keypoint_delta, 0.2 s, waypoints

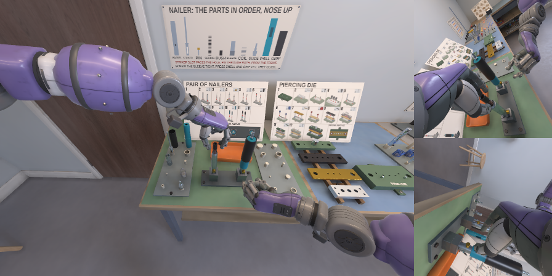R 146 409 236, -21 34 92, -97 0 -23, 18, tips 15 24 124, 15 70 126, 6 44 74, -10 40 66. L 26 315 316, 5 100 1, -97 5 -23, 26, tips 15 -27 124, 24 -67 125, 6 -68 125, -10 -40 66. Base. Head 10 42. Camera 1294, 0 67 74, 100 0 0

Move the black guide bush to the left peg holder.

R499500500506500501497500499t500500500i500500500m500500500r500500500 L500500500504499502495500500t500498500i500503500m500503500r500500500 B499500500
